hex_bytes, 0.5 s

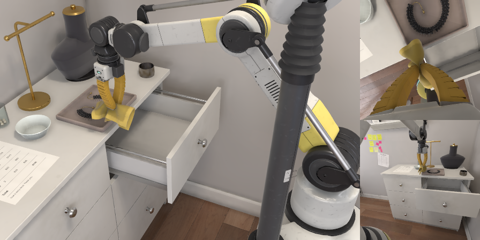R -218 751 1124, 0 100 0, 61 0 79, 2. Camera 1680, 0 58 81, 100 1 0

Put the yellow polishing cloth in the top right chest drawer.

6B2D9C8BC7FB8145D4FB2
